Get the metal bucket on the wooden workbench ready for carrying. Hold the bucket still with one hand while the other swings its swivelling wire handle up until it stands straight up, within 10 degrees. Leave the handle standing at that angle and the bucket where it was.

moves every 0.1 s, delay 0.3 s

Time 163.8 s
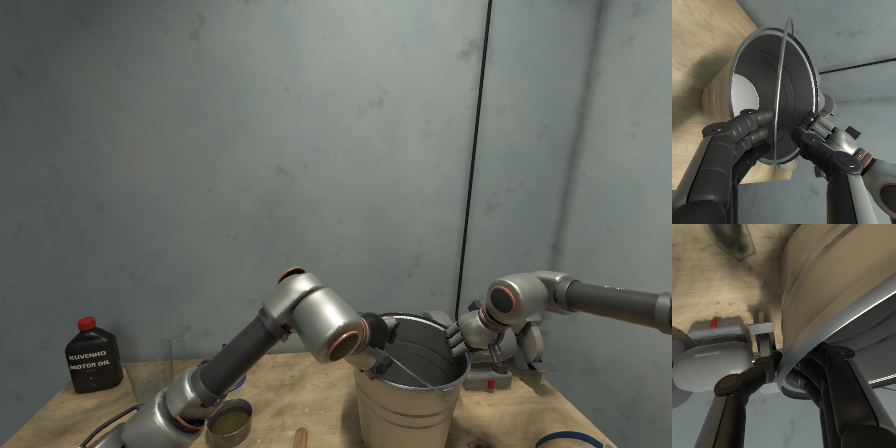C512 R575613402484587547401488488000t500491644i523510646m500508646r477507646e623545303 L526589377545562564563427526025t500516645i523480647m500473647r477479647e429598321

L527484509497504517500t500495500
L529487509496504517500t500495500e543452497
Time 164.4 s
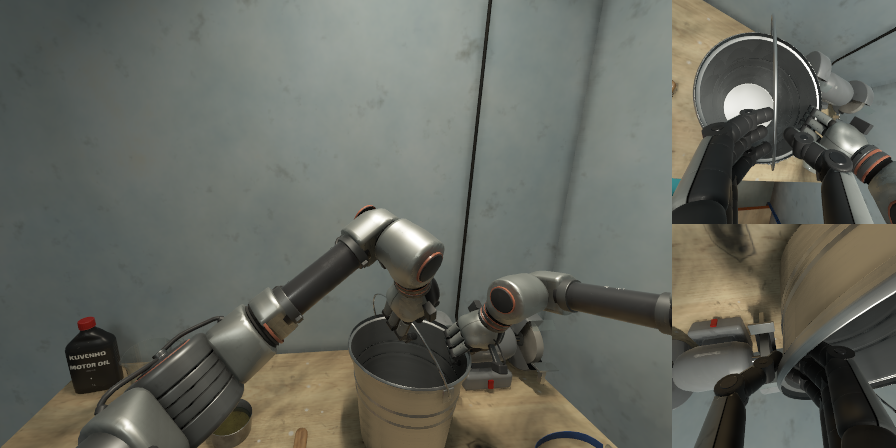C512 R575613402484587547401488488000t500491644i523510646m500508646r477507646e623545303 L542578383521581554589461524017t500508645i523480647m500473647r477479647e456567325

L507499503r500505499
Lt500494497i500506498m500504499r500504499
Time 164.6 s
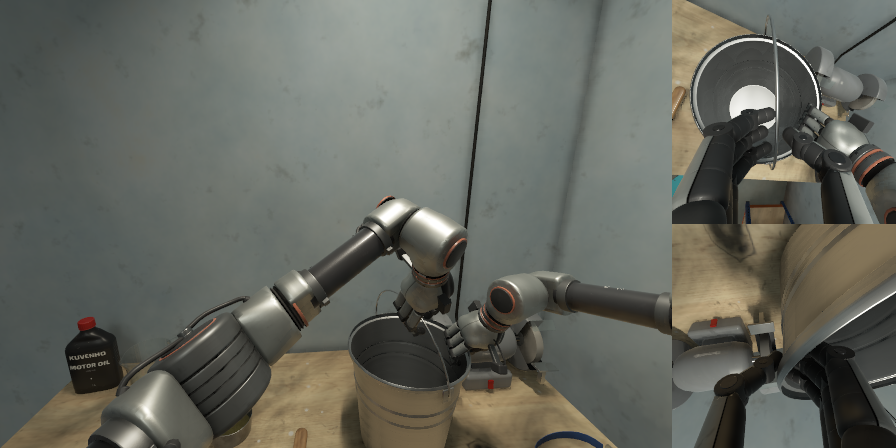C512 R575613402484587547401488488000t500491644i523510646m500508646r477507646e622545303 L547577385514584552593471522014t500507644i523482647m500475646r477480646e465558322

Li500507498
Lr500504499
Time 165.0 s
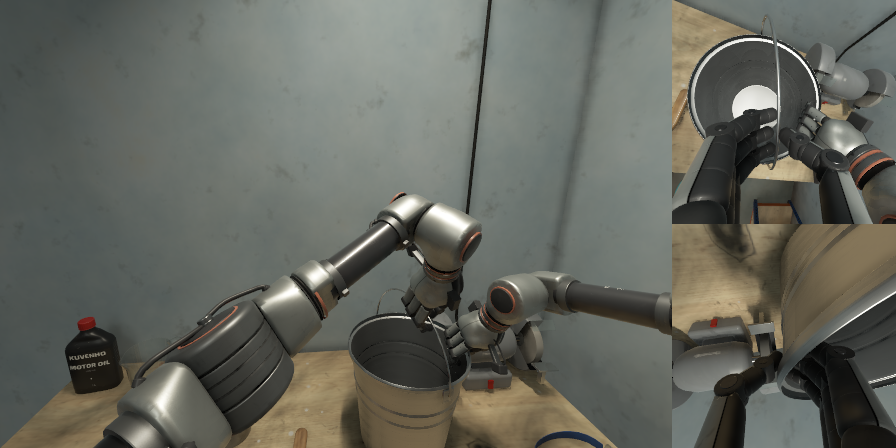C512 R575613402484587547401488488000t500491644i523510646m500508646r477507646e623545303 L549577385511586550595475521004t500503643i523484646m500481645r477484646e473552318

Rt500499500i500501500m500501500r500501500 L500497499t500501500i500499500m500499500r500499500
Rt500499500i500501500m500501500r500501500 L500496498t500501500i500498500m500498501r500498500
Rt500498500i500502500m500502500r500502500 L500496497t500502500m500497501r500497500
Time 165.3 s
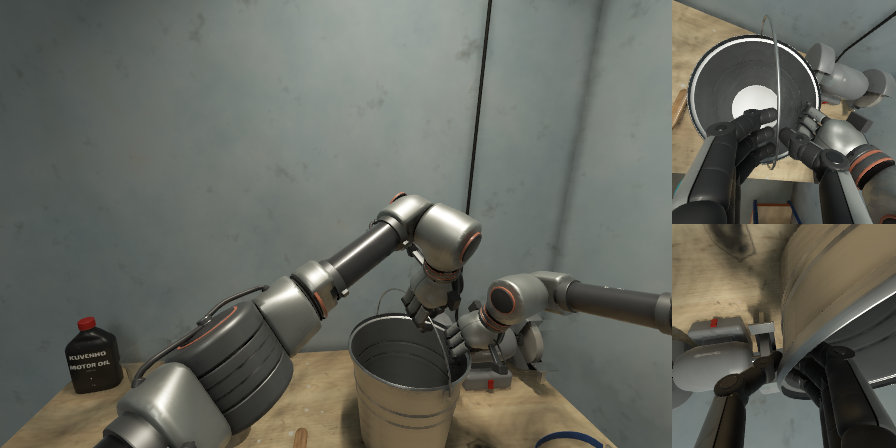C512 R575613402484587547401488488000t500491644i523510646m500508646r477507646e623545303 L549577385511586550594475521004t500503643i523484646m500482645r477484646e473552318

R501499500t500498500i500502500m500502500r500502500 L499496497t500505500i500496499m500495500r500496500
R501497500t500494500i500506500m500507500r500507500 L498494496t500518502i500491500m500489501r500491501
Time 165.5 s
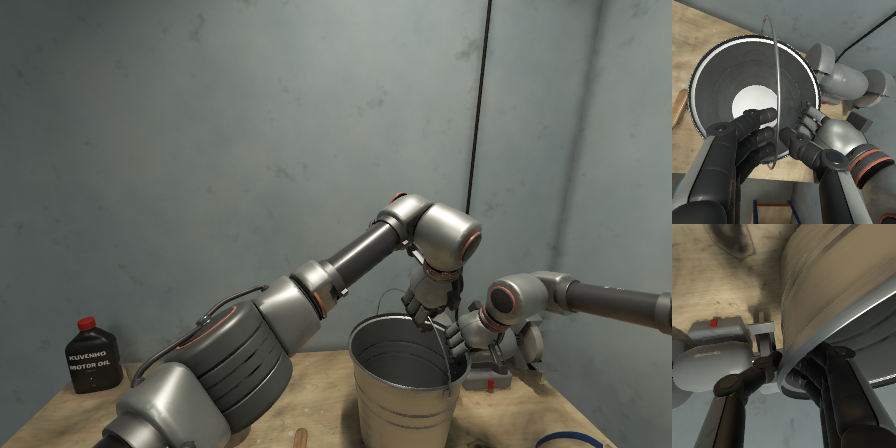C512 R575613402484587547401488488001t500490644i523511646m500509647r477508646e623545303 L549577385511586550594475521004t500504643i523483647m500482645r477484646e473552318

R501494499t500489500i500511500m500511500r500512500 L497491494t500523502i500486500m500484501r500486501
R501491498t500484500i500515500m500516500r500516500 L495488491t500526501i500483500m500481501r500482500
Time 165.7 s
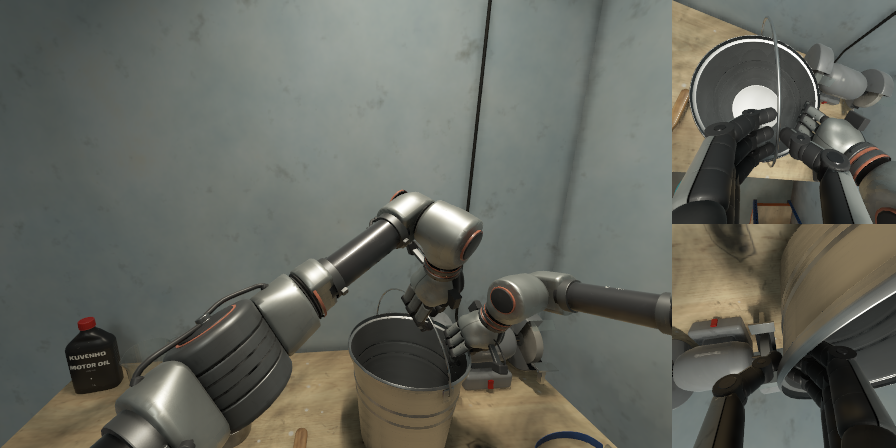C512 R575613402484587547401488488003t500489645i523512646m500510647r477509647e623545303 L549576385511586551594475521006t500504643i523483647m500480646r477483646e472552319

R502486496t500481500i500518500m500518500r500519500 L492485486t500521500i500486500m500485500r500485500
R503480495t500483500i500515500m500516500r500516500 L488482482i500493500m500492500r500492500e484492505
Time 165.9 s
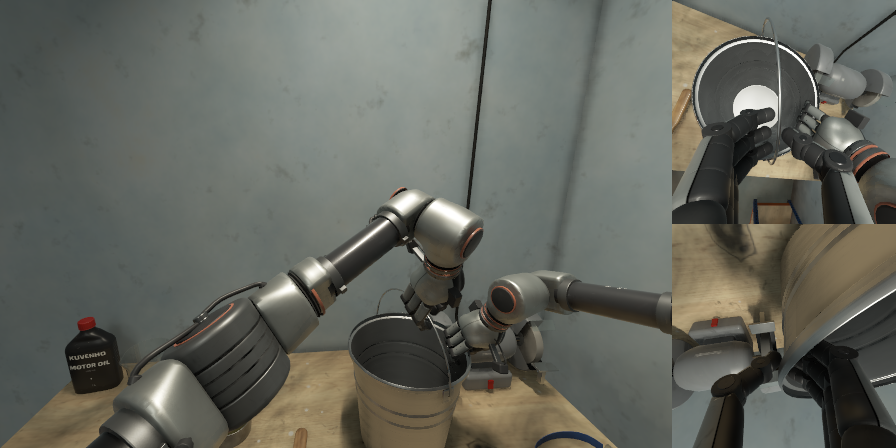C512 R575612402484587547401488488006t500488645i523514646m500512647r477511647e623544303 L549575384511585551594475521014t500509643i523480646m500476646r477479646e472551319

R504473492t500488500i500509500 L481482479i500499500m500498500r500498500e476490507
R505468489 L476484476m500502500r500502500e471493508
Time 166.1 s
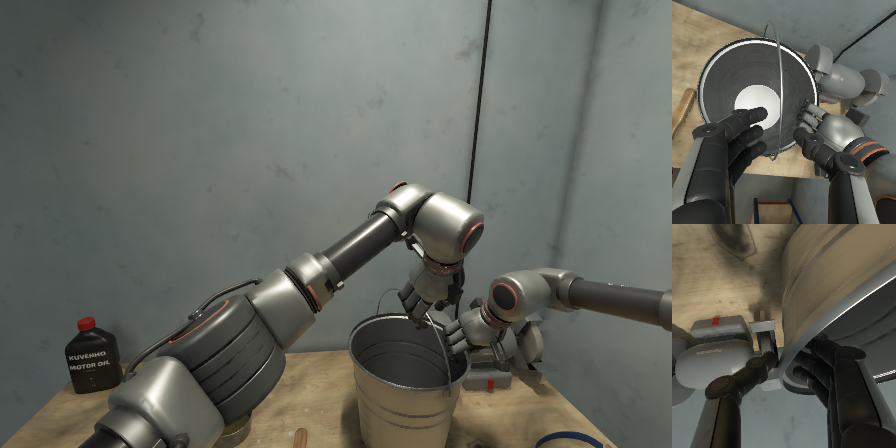C512 R576610402484587547401488488022t500480645i523522647m500520647r477519647e623544302 L548572382511585551594475521040t500523645i523470647m500465647r477470647e470550319

R506467484 L472488474m500504500e468496508
R509468480r500501500 L469491474m500505500e465493507
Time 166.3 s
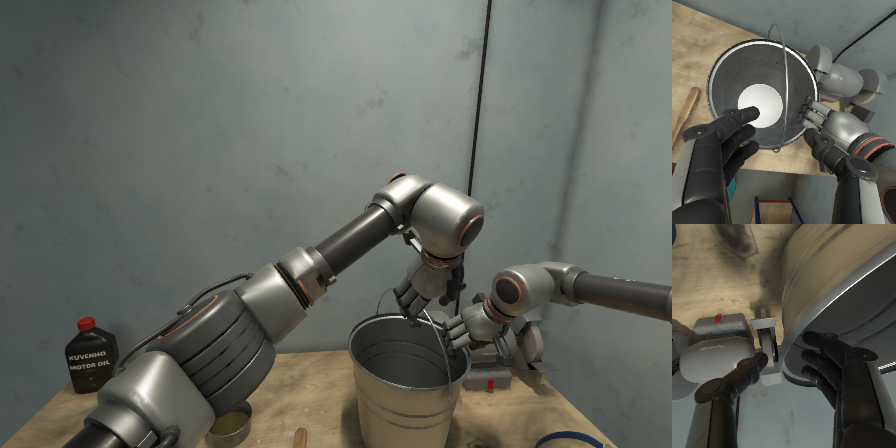C512 R576606401484586547401488488043t500470645i523532647m500530647r477530647e624542301 L545568378511585551594475521058t500534645i523463647m500458647r477462647e466549320

R512473478 L468495475m500505500e461486504
R514480478 L470498478e462482501
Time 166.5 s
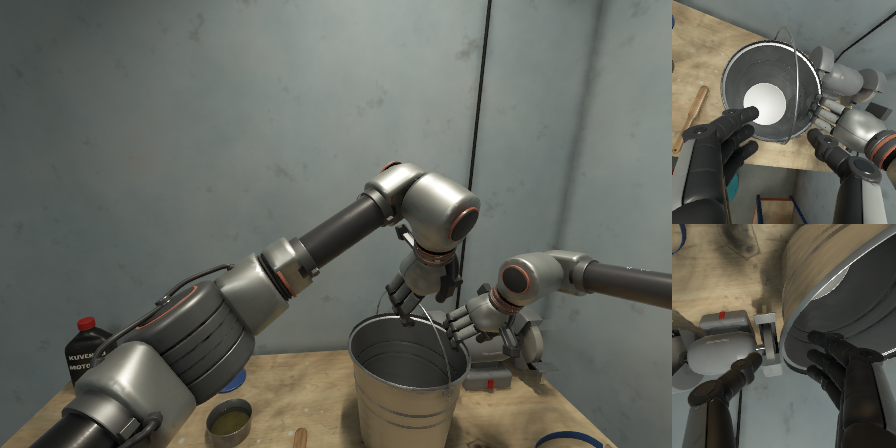C512 R577599398484586548401488488052t500465645i523535647m500535647r477534647e626538298 L540564373512585551594475521060t500536645i523464647m500458647r477462647e460547322

R513488481 L476500483e470485499
R511493486 L483501488498500501500
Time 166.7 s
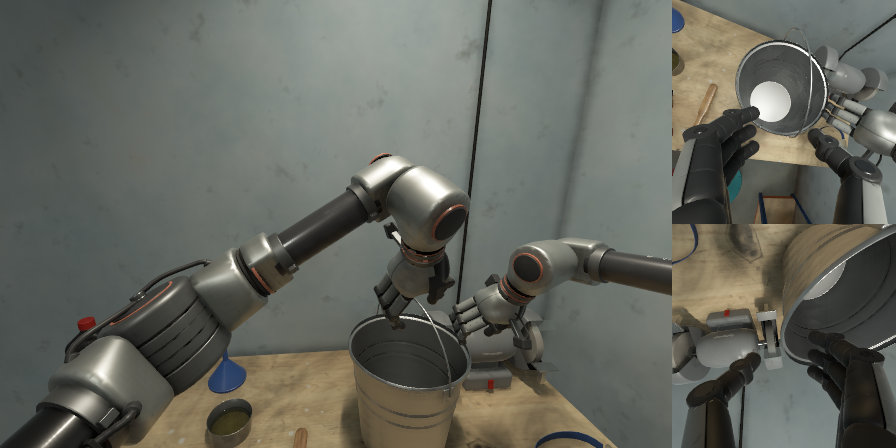C512 R579592394484586548401488488054t500464645i523535647m500535647r477535647e629535294 L534563367512585551594474521058t500537645i523464647m500461647r477464647e452547324

R507497493 L491501494
L497501499
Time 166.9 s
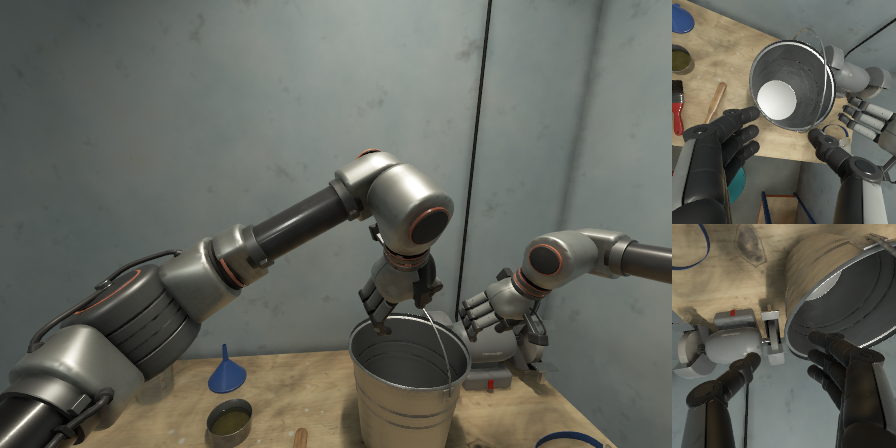C512 R583587389484586548401488488054t500463645i523535647m500535647r477535647e633534289 L527562362512585552594474521056t500537645i523464647m500463647r477464647e443543325

hold
hold
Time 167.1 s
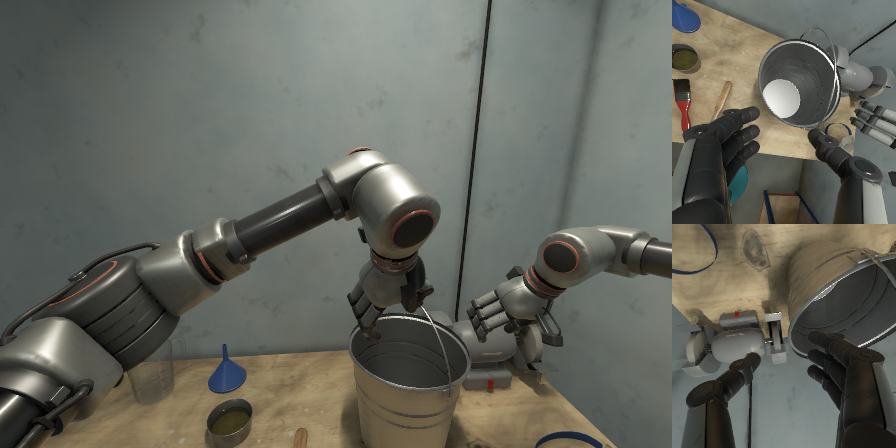C512 R585585386484586548401488488054t500463645i523535647m500535647r477535647e635533286 L523562359511585551595475521055t500537645i523464647m500464647r477464647e438541325

hold
hold
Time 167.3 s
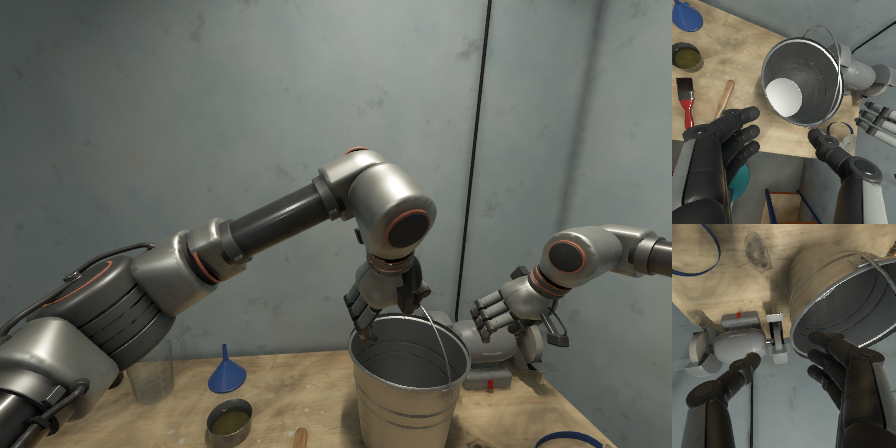C512 R585585385484586548401488488054t500463645i523535647m500535647r477535647e636533285 L522562359511586551595475521055t500537645i523464647m500464647r477464647e437541325

hold
hold
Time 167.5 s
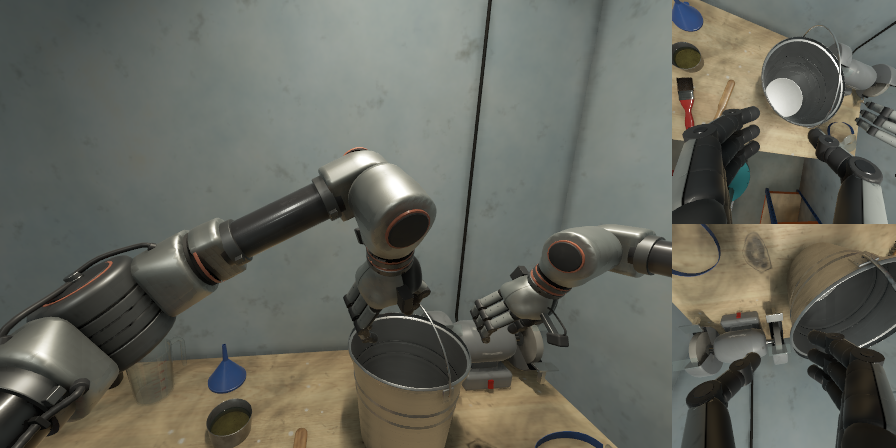C512 R585585385484587547401488488054t500463645i523535647m500535647r477535647e636533285 L522562359511586550595475521055t500537645i523464647m500464647r477464647e438541324

hold
hold
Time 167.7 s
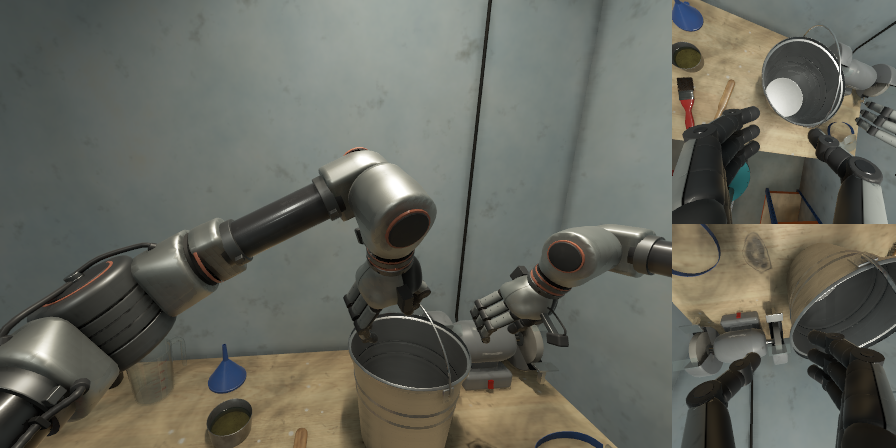C512 R585585385484587547401488488054t500463645i523535647m500535647r477535647e636533285 L522562359511586550595476521055t500537645i523464647m500464647r477464647e438541324

hold
hold
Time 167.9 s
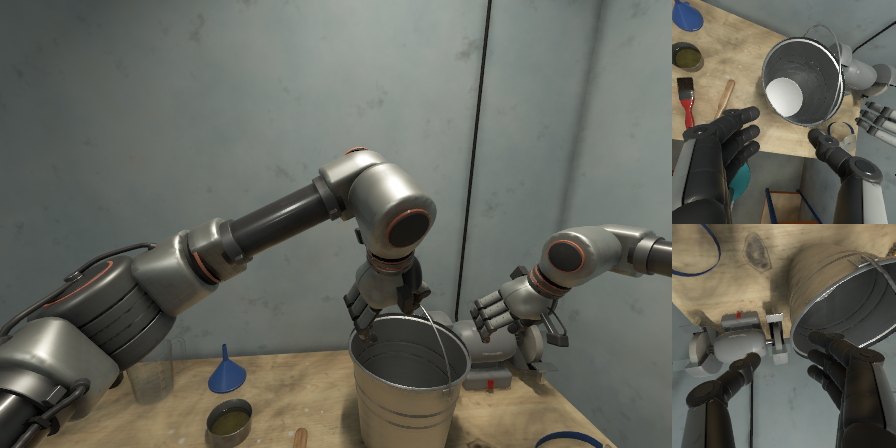C512 R585585385484587547401488488054t500463645i523535647m500535647r477535647e635533285 L522562359511586550595476521055t500537645i523464647m500464647r477464647e438541324

hold
hold
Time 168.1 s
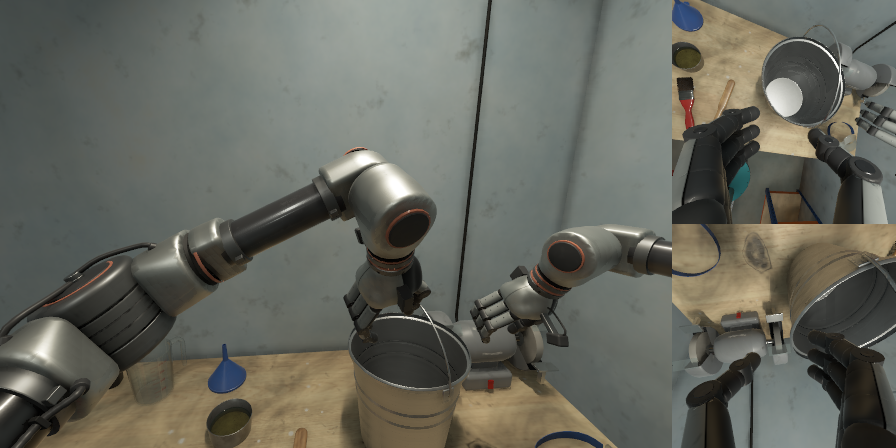C512 R585585385484587547401488488054t500463645i523535647m500535647r477535647e636533285 L522562359511586550595476521055t500537645i523464647m500464647r477464647e438541324

hold
hold
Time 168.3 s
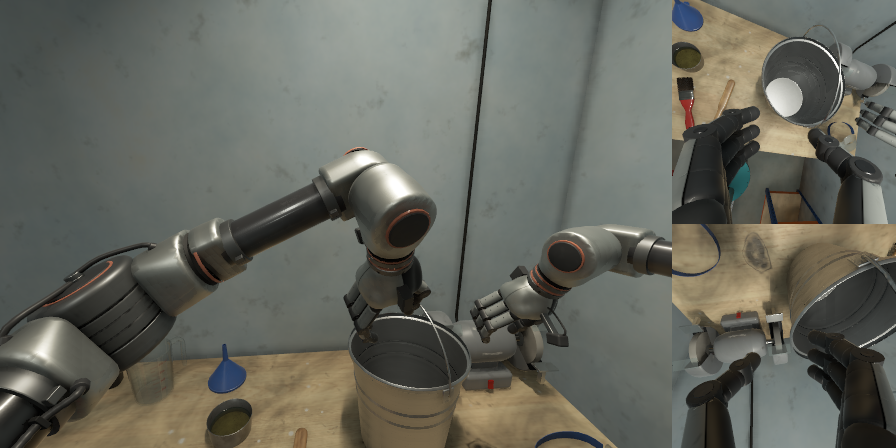C512 R585585385484587547401488488054t500463645i523535647m500535647r477535647e636533285 L522562359511586550595476521055t500537645i523464647m500464647r477464647e438541324

hold
hold
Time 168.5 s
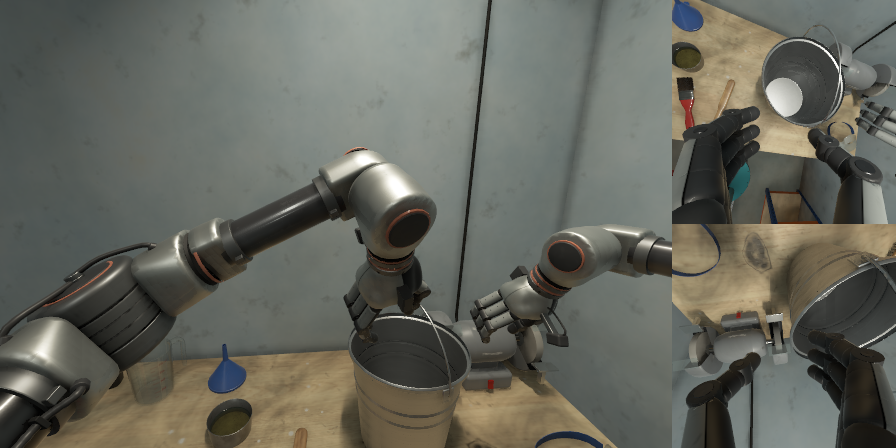C512 R585585385484587547401488488054t500463645i523535647m500535647r477535647e636533285 L522562359511586550595476521055t500537645i523464647m500464647r477464647e438541324

done
